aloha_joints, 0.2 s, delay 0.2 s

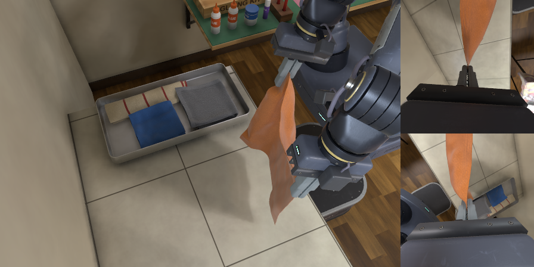R joints -44 29 13 82 -31 77 173, 401 84 344, 28 4 -96, 90 -36 25, 2. L joints -55 41 -99 83 -147 -75 -150, 496 318 344, 27 4 -96, -90 36 -24, 2. Torso joints 516. Base. Camera 730 455 874, -18 -50 -85, -93 36 -1
[-0.966, 0.713, -1.721, 1.442, -2.558, -1.311, -2.617, 0.02, -0.768, 0.513, 0.223, 1.432, -0.533, 1.336, 3.011, 0.02, 0.516, 0.000, 0.000, 0.000]

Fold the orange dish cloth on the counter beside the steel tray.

[-0.946, 0.706, -1.705, 1.440, -2.552, -1.319, -2.621, 0.00, -0.784, 0.541, 0.214, 1.406, -0.541, 1.377, 3.025, 0.00, 0.516, 0.000, 0.000, 0.000]
